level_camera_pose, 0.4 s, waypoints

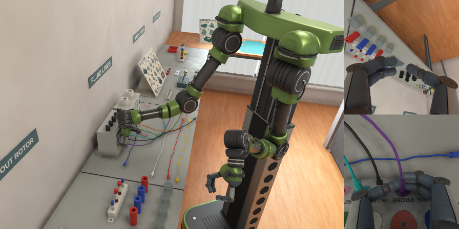R -204 1003 1250, -9 100 1, -12 0 -99, 2, tips 0 -8 126, 12 9 130, -12 11 131. L 212 807 724, -46 88 -12, 51 15 -84, 17, tips 0 18 129, 12 -16 130, -12 -16 130. Base. Camera 1895, 4 53 85, 100 -7 0
R449751563491600501488500401002t500500500i500500500m500500500 L553702431454588488551515416017t500500500i500500500m500500500 B500500500

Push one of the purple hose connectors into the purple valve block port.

R449751562492600501488500401018t500489505i500508501m500506500 L553702431454588488551515416018
